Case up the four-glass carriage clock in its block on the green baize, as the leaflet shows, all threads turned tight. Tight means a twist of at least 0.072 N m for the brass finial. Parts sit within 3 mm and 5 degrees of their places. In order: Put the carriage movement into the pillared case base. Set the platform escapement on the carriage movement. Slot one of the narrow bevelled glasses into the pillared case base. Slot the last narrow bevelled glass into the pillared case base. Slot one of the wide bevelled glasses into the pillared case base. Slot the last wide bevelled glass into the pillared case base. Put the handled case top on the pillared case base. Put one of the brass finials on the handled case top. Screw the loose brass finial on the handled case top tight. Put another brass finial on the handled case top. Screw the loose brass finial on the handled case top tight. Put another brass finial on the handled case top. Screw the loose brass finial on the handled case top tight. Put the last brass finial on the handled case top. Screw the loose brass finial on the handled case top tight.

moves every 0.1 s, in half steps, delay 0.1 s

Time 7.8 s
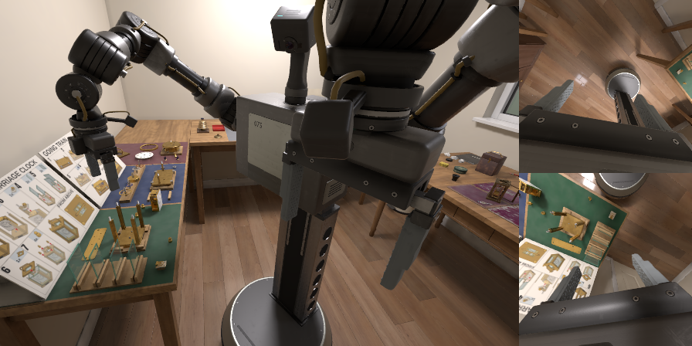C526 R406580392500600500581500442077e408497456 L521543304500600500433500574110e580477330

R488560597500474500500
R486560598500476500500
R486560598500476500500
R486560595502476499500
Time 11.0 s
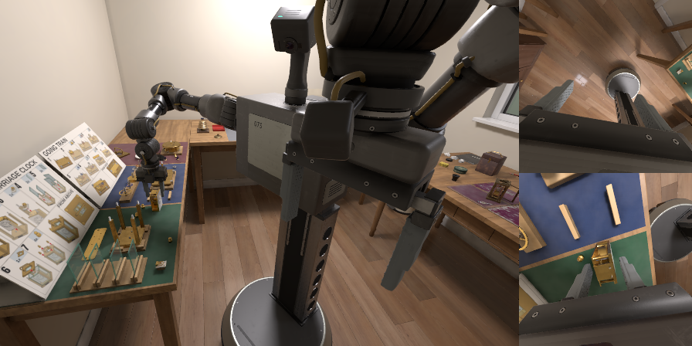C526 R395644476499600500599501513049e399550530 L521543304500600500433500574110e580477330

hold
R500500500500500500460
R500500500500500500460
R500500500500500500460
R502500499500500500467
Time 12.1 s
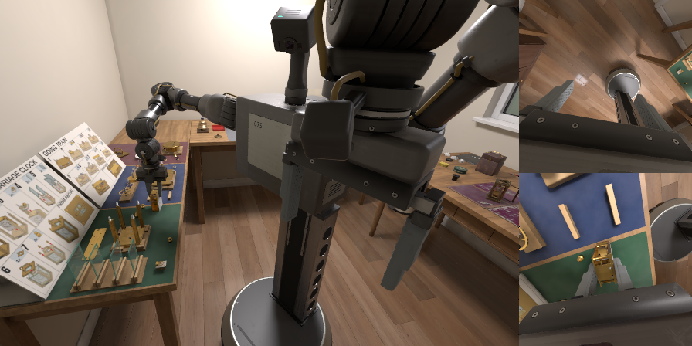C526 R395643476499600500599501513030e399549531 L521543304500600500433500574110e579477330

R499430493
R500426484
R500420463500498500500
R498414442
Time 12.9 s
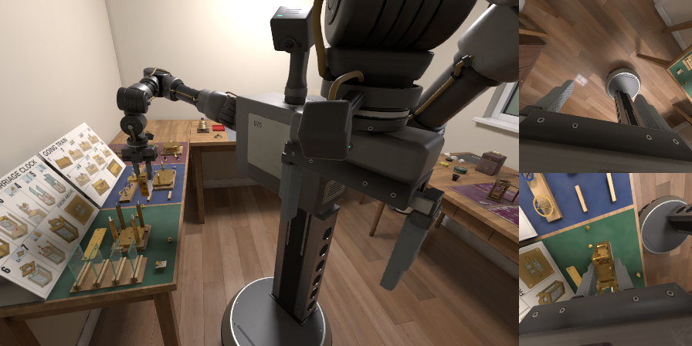C526 R394613460500600501599500515030e396534520 L521543304500600500433500574110e580476330

R495434407500496500500e499414409
R496462396500494500500e495436395
R495486392500494500500e492462391
R496496399499494498500e493480401
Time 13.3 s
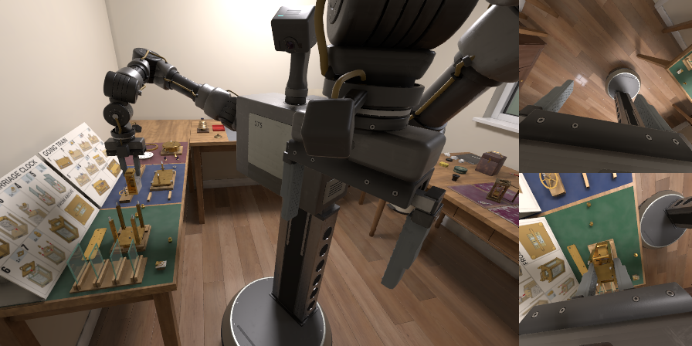C526 R393602438500600501598500519030e394516497 L521543304500600500433500574110e580477330

R496502417e495490420
R498504439498496501500
R499512464498498501500
R500514484
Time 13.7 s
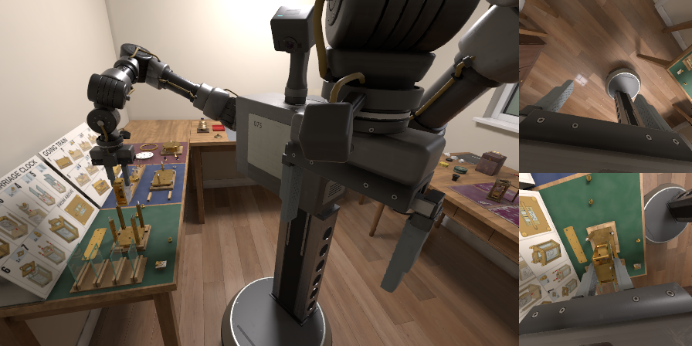C526 R392603426500600501598500522030e394514485 L521543304500600500433500574110e580477330

R500512497
hold
hold
hold
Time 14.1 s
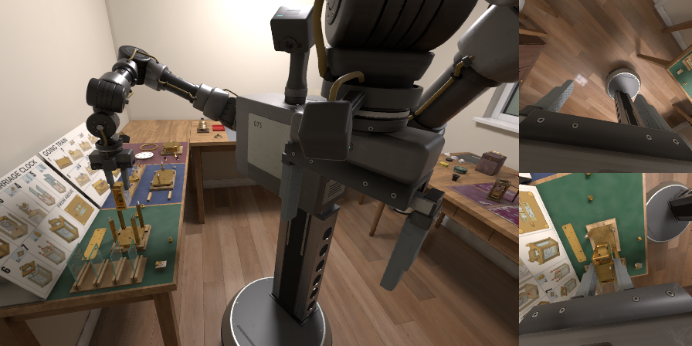C526 R392605425500600500598500522030e393516483 L521543304500600500433500574110e580477330

hold
hold
hold
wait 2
R500518500
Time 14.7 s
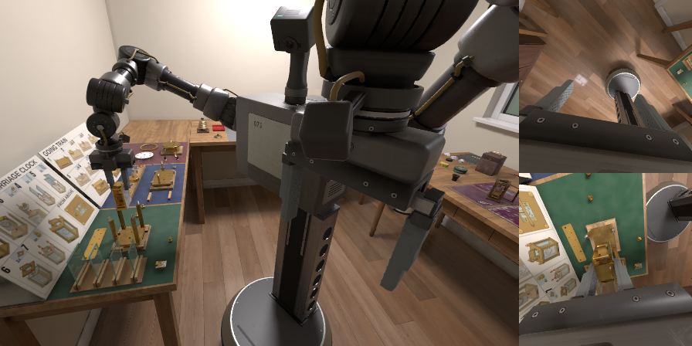C526 R392605425500600500598500522030e393516483 L521543304500600500433500574110e580477330

R498542501
R497568503
R497578503
R497582503
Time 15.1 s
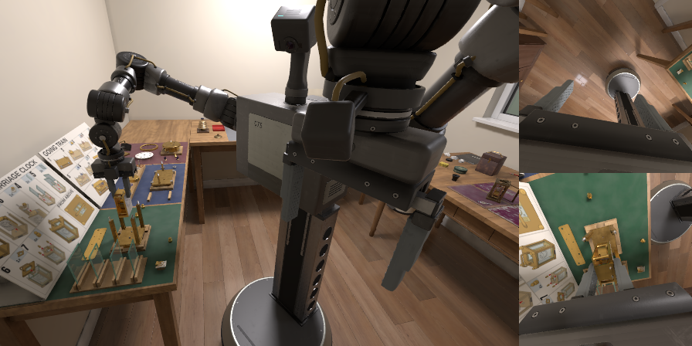C526 R392615425500600500598500522030e391520481 L521543304500600500433500574110e580477330

R498576501e484558487
R498562501e486552493
R500546503500500503500
R501534502
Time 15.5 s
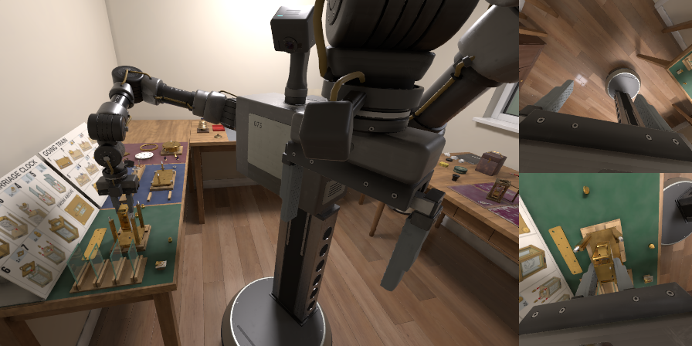C526 R391630425500600500598500522030e387533479 L521543304500600500433500574110e580477330

R501528502
R500520500
R500516500
hold
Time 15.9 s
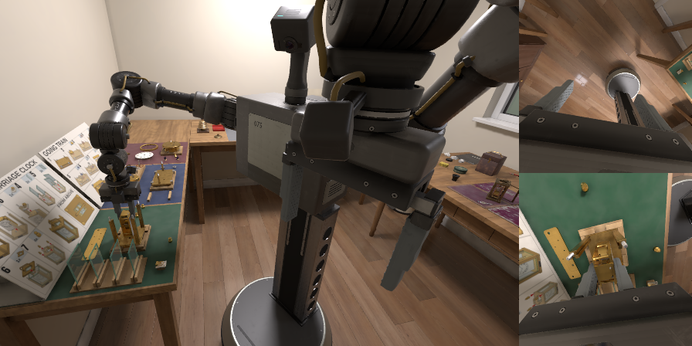C526 R391635425499600501598501522030e387536478 L521543304500600500433500574110e580477330

R500502500
hold
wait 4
R503502500
R503508500499498498500
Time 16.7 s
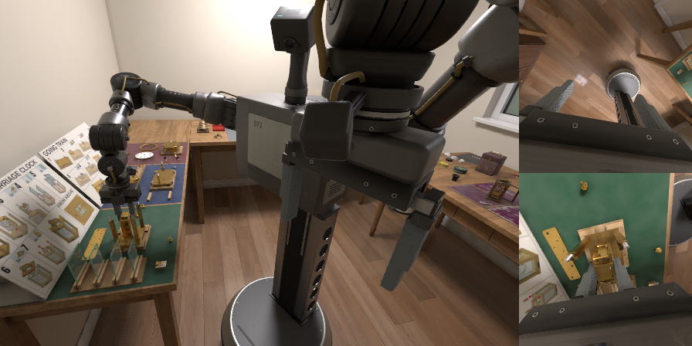C526 R391636425499600500598501522030e387537478 L521543304500600500433500574110e580477330

R503512500
R500510500
hold
R502500499
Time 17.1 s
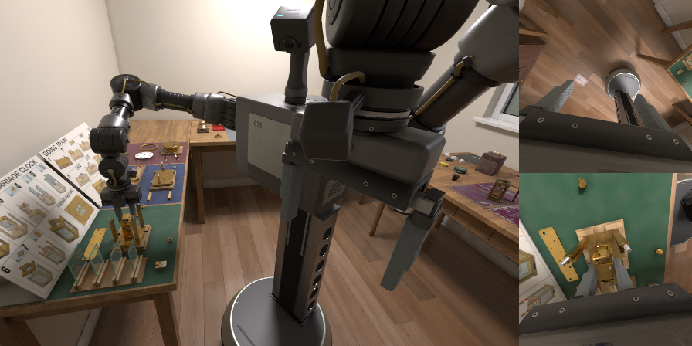C526 R391638425500600500597500523030e386538478 L521543304500600500433500574110e580477330

hold
hold
R500502500500500500510
hold
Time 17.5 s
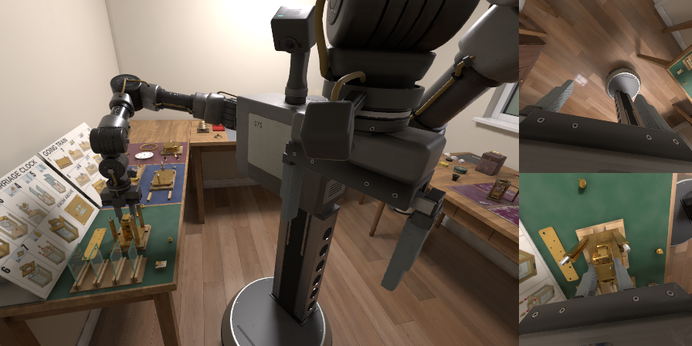C526 R391638425500600500597500523030e386538478 L521543304500600500433500574110e580477330

hold
hold
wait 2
R501474502
R501446502
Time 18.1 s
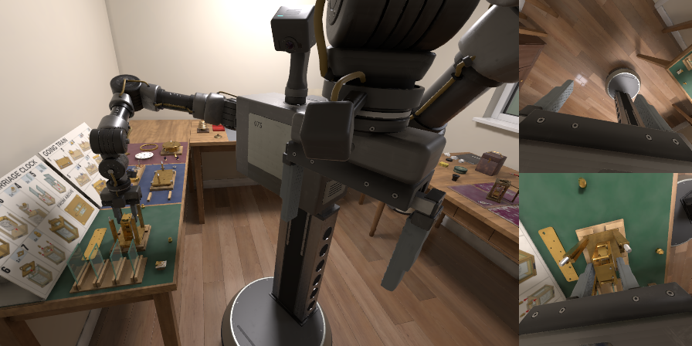C526 R391639425500600500597500523040e386538478 L521543304500600500433500574110e580477330

R502422499e510448512
R506418495502494499503
R521432482502476499500
R541458468502452499500
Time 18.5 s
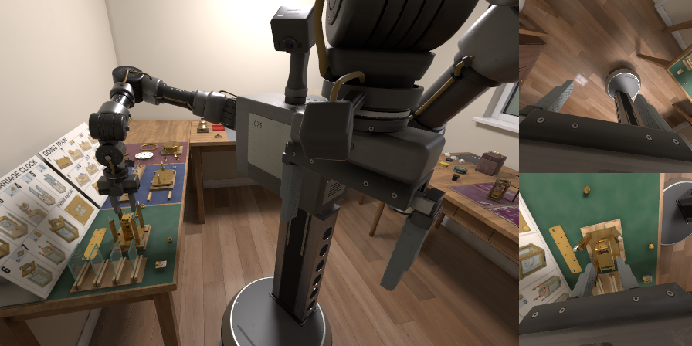C526 R392626425500600500597500524040e388530480 L521543304500600500433500574110e580477330

R562484450500426500500
R576504438500408500500e514484420
R585522430500398500500e517496402
R587538432500398500500e519510395
